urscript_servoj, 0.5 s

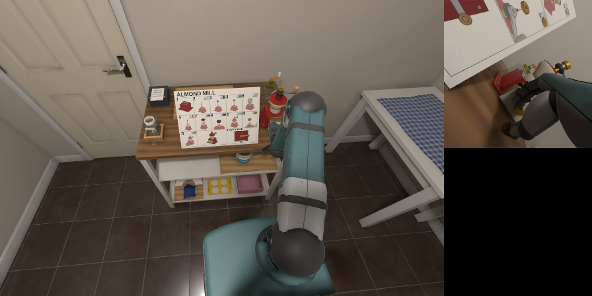R joints 20 68 101 -58 -21, 663 -214 884, 44 -39 -81, 87 -1 49, 40, tips 15 19 124, 24 75 125, 7 74 125. Torso joints 766. Base. Head -7 55. Camera 12 164 1707, 57 -7 -82, -13 -99 0
servoj([0.3448, 1.1852, 1.7584, -1.0128, -0.3601])
rq_move(148)
set_thumb([0.015, 0.019, 0.124])
set_index([0.024, 0.075, 0.125])
set_middle([0.007, 0.074, 0.125])
set_torso([0.766])
set_base([0.000, 0.000, 0.0000])
set_head([-0.1277, 0.9528])

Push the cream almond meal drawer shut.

servoj([0.3316, 1.2165, 1.6447, -0.9291, -0.3588])
rq_move(147)
set_middle([0.006, 0.074, 0.125])
set_base([0.000, 0.000, -0.0005])
